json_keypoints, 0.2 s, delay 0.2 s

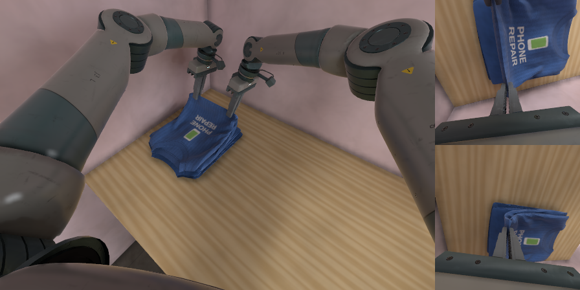R 711 120 142, -7 26 -96, -90 40 17, 6. L 789 294 142, -7 26 -96, -90 40 17, 7. Base. Head 15 50. Camera 132 21 641, 62 17 -77, 26 -97 0
{"right": {"points": [719.9, 89.7, 257.3, 723.0, 115.1, 139.3, 699.3, 125.7, 143.9]}, "left": {"points": [797.6, 262.6, 257.2, 777.0, 299.0, 144.0, 800.9, 288.4, 139.3]}, "base": [0.0, 0.0, 0.000], "head": [0.261, 0.872]}

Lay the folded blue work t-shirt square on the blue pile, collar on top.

{"right": {"points": [729.6, 85.2, 219.5, 734.4, 110.1, 101.5, 711.5, 120.3, 105.5]}, "left": {"points": [807.4, 259.2, 219.8, 789.3, 294.5, 105.8, 812.2, 284.4, 101.8]}}
